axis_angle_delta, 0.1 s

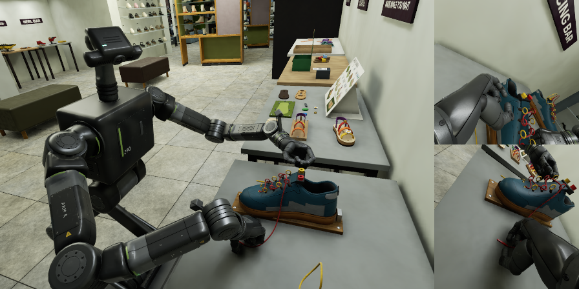R 539 -164 -4, 0 0 -100, 38 92 0, 7, tips 18 31 106, 18 62 108, 6 44 74, -10 41 66, -21 39 59. L 659 77 138, -1 -99 -17, -100 1 0, 5, tips 18 -32 107, 18 -61 108, 6 -43 74, -10 -40 66, -22 -39 59. Base. Camera 668 -660 607, -31 82 -47, 94 32 -6

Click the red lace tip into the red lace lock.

right position: 0.0 0.0 -0.1; rotation: -0.11 0.20 0.97 0.2; gripper: 0.7; thumb: 0.0 -0.1 0.0; index: 0.0 -0.1 0.0; middle: 0.0 0.0 0.0; ring: 0.0 0.0 0.0; little: 0.0 0.0 0.0
left position: 0.0 0.0 0.0; gripper: 0.5; thumb: 0.0 -0.1 0.1; index: 0.0 0.0 0.0; middle: 0.0 0.0 0.0; ring: 0.0 0.0 -0.1; little: 0.0 0.0 -0.1
base: 0.0 0.0 0.0
